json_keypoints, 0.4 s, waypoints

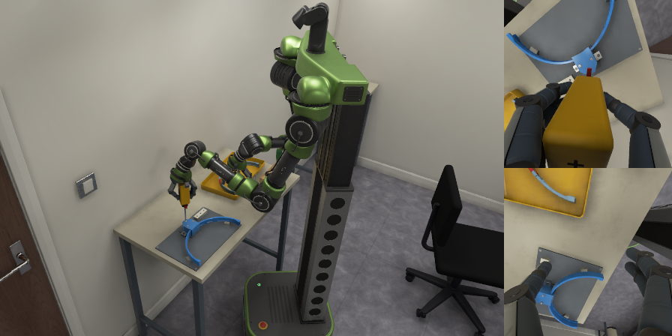R 296 -124 1012, 0 0 -100, -98 19 0, 109, tips 0 -64 146, 12 63 147, -12 62 147. L 533 15 1049, -4 -4 -100, 95 32 -5, 35, tips 0 24 143, 12 -28 147, -12 -28 147. Base. Camera 365 1376 2132, -8 -82 -57, -100 7 4
{"right": {"points": [295.7, -124.5, 1131.9, 359.7, -136.0, 1012.1, 232.8, -112.0, 1011.7], "thumb": [0.0, -63.7, 146.0], "index": [11.5, 62.6, 146.8], "middle": [-11.5, 62.5, 146.7]}, "left": {"points": [537.2, 19.2, 1168.7, 558.8, 23.4, 1047.6, 507.0, 6.1, 1050.1], "thumb": [0.0, 23.6, 143.2], "index": [11.5, -28.2, 146.6], "middle": [-11.5, -28.2, 146.9]}, "base": [0.0, 0.0, 0.000]}

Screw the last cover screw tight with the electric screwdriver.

{"right": {"points": [296.4, -124.4, 1131.7, 360.3, -136.0, 1011.9, 233.3, -111.9, 1011.6], "thumb": [0.0, -63.2, 146.0], "index": [11.5, 62.7, 146.7], "middle": [-11.5, 62.8, 146.7]}, "left": {"points": [536.3, 19.6, 1160.4, 550.7, 22.0, 1039.6, 512.8, 9.4, 1041.4], "thumb": [0.0, -13.1, 123.5], "index": [11.5, 6.1, 132.9], "middle": [-11.5, 6.4, 132.9]}}
